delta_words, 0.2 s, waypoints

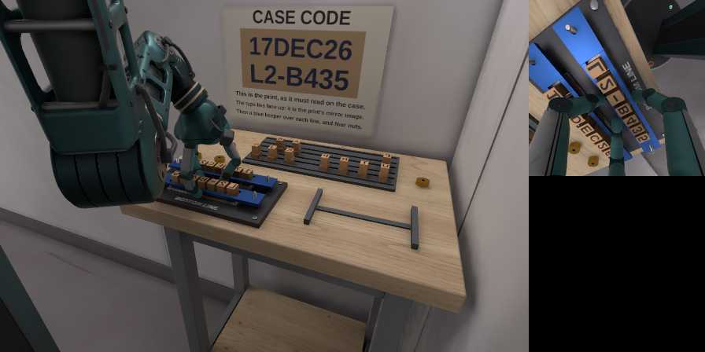R -116 319 534, -1 100 -5, -99 -2 -11, 41, tips 0 -27 151, 29 17 153, -22 13 151. Base. Camera 354, -1 50 87, 100 1 0

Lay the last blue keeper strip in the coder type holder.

R down 1 tipaway 0 close 15t500503499i488493495m505497498 B500500500
